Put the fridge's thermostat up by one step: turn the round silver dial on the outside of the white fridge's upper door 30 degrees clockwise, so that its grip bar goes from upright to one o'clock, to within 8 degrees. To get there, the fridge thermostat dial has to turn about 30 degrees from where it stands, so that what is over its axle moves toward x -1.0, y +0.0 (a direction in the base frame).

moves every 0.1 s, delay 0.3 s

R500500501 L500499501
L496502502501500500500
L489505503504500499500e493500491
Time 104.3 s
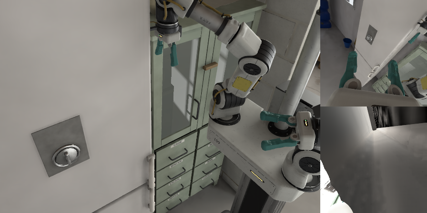C539 R507610442500600500444500583072e573599428 L559607360406523524522489597072e672640348

L477511504508500498500e484500481
L466516504512500498500e476499475
L456522506515500498500e473492477
L450525507517499497500
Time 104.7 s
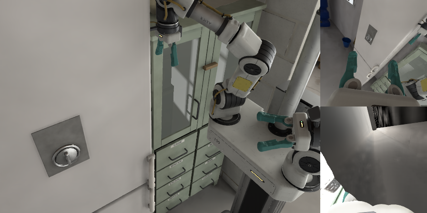C539 R508610442500600500444500583072e574599428 L557608361406523525522485597072e671640346

L448526508518499497500
L449526508519498498500
L449527509519498498500
L450527508519497498500
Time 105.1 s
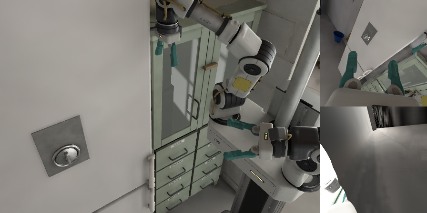C539 R507610442500600500444500583072e574599428 L539617362407521529521464591072e661637337

L449527508519496498500
L449528508519496498500
L450527509518495498500
L450527509518495498500
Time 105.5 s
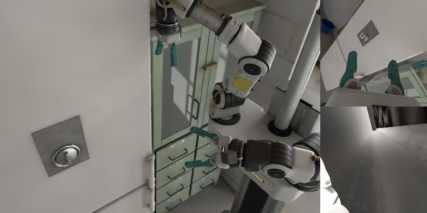C539 R507610442500600500444500583072e574599428 L518628365407516533518441579072e645626333

L451527509518494497500e442488508
L451527509518494497500e442493511
L451526509518493498500e442501511
R501499502 L452525509518493498500
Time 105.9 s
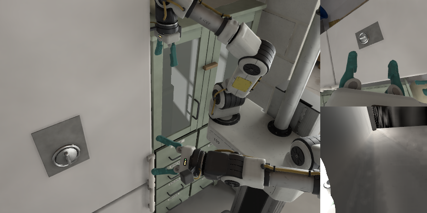C539 R507610442500600500444500583072e574599428 L496639369406510531512422562072e623619332

L451526510519492498500
L451526510519492498500
L452525511519492499500
L453524511518492499500
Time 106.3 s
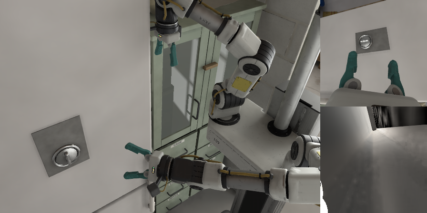C539 R507610442500600500444500583072e574599428 L476650372404506526505409541072e600621334

L458522511517492499500
L463519510515493499500
L473514507512494500500
L482509505509495500500
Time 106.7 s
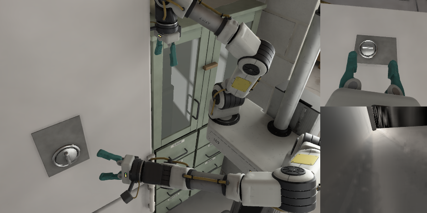C539 R507610442500600500444500583072e574599428 L456660376402502518501401516072e579633340

L491504502505497500500
hold
hold
hold
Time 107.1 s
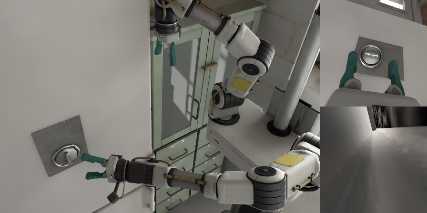C539 R507610443500600500444500583072e574599428 L445666379401500511500400501072e568643347

L501499500
L499499501
L495499503
L489499506
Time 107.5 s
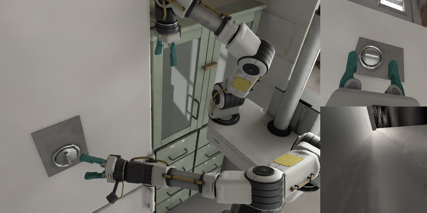C539 R507610443500600500444500583072e574599428 L445666379401500510500400500072e567643348

L483498508500499500500
L479498510
L479498510
L483499508
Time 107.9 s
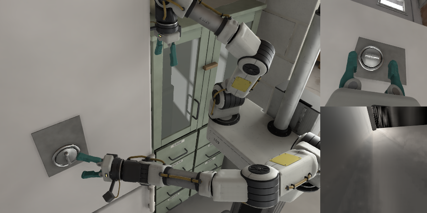C539 R507610443500600500444500583072e574599428 L441666381401500510500400500072e565645350

L488498506
L492498504500499500460
L496498502500499500460
L499499500500500500460
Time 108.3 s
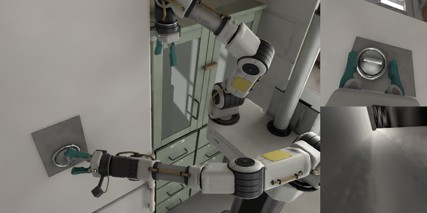C539 R507610443500600500444500583072e574599428 L433666384400500510500400500072e559649358

hold
L502498500500500500460
L502499500500500500490
L502499500500500500490
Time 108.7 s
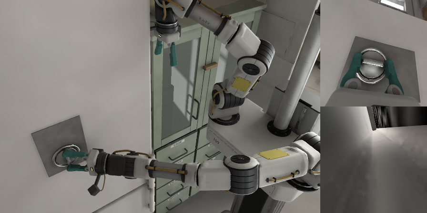C539 R507610443500600500444500583072e574599428 L431665385400500510500400500051e558650362

L502499500500500500490
hold
hold
hold
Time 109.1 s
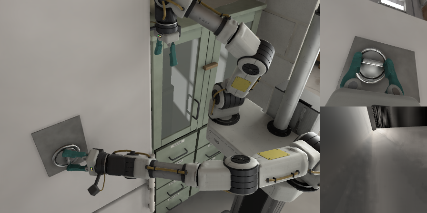C539 R507610443500600500444500583072e574599428 L431665385400500510500400500051e558650362

hold
L502499500497500506500
L502498500493500511500
L502498500490500515500
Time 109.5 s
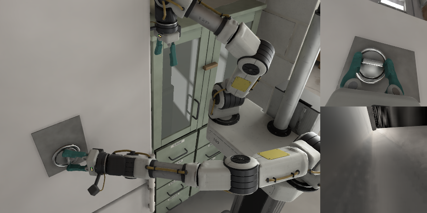C539 R507610443500600500444500583072e574599428 L431665385400500510500400500051e558650362

L502498500489499517500
L502498499489499518500
L502498499489499518500
L502499499490500516500
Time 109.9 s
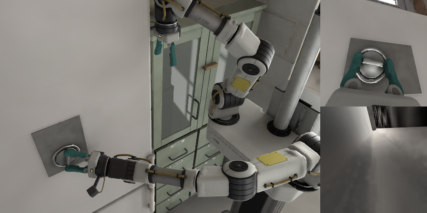C539 R507610443500600500444500583072e574599428 L431665385402486511515402511051e557656361

L502499500491500514500
L502499500495500509500
hold
hold
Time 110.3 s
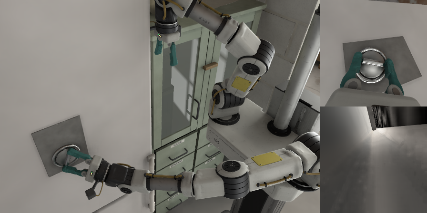C539 R507610443500600500444500583072e574599428 L431665385407466514536410526051e555663367

hold
L502500499500500500521
hold
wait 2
L502498500
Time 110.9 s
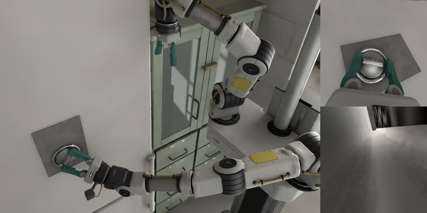C539 R507610443500600500444500583072e574599428 L431664385409462515541413529051e554665371

hold
L505499500
L510501497
L518504492
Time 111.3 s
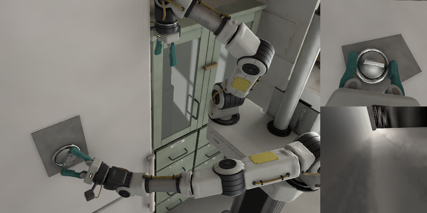C539 R507610443500600500444500583072e574599428 L431665385409462515541413529072e554666371

L527506488
L535509485
L540511483
L540511483e528509459
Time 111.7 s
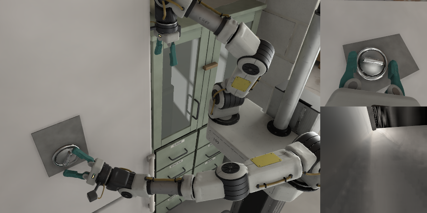C539 R507610443500600500444500583072e574599428 L434666384409462515541413529072e556664365

L535509485e529518466
L528506488e524517475
L520504492e516510485
L512502496500500501500
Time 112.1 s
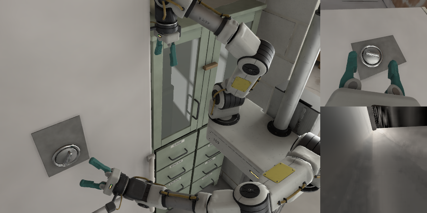C539 R507610443500600500444500583072e574599428 L448671377408463515540413529072e566664347

L506501499
hold
hold
hold
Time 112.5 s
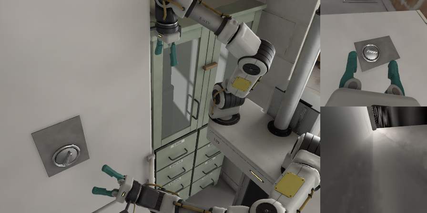C539 R507610442500600500444500583072e574599428 L456673373409462515541413529072e574669339

hold
hold
L502498501
hold
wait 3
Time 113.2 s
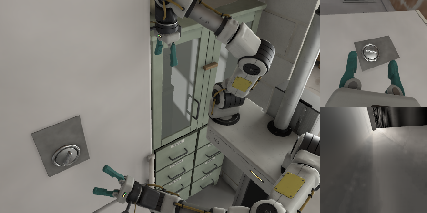C539 R507610443500600500444500583072e574599428 L457673373409462515541413529072e574669339

hold
hold
hold
hold
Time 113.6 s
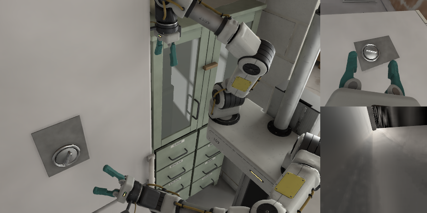C539 R507610443500600500444500583072e574599428 L457673374409462515541413529072e574669339

hold
hold
hold
hold
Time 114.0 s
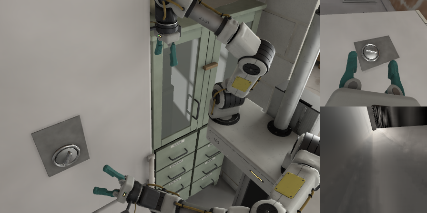C539 R507610443500600500444500583072e574599428 L457673374409462515541413529072e574669339

done
